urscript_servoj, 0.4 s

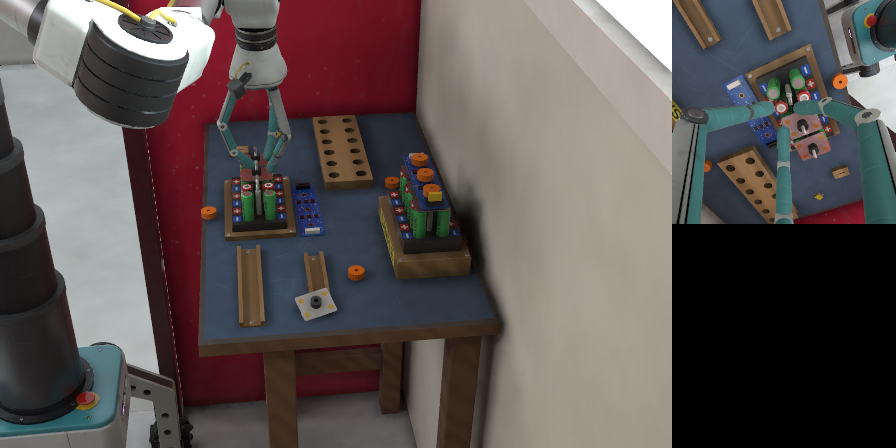R joints 66 42 -89 124 67 -84 -43, 444 -76 119, 0 8 -100, -58 81 6, 25, tips 0 -19 200, 16 10 199, -16 9 200. Torso joints 454. Camera 410 -1320 804, 10 83 -55, 99 -12 -1
servoj([1.1461, 0.7332, -1.5448, 2.1724, 1.1689, -1.4634, -0.7446])
rq_move(219)
set_thumb([0.000, -0.019, 0.200])
set_index([0.016, 0.010, 0.199])
set_middle([-0.016, 0.009, 0.200])
set_torso([0.454])

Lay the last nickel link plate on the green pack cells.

servoj([1.1094, 1.0138, -1.4725, 2.1307, 1.2879, -1.2776, -0.8845])
set_thumb([0.000, -0.018, 0.199])
set_middle([-0.017, 0.009, 0.200])
set_torso([0.456])
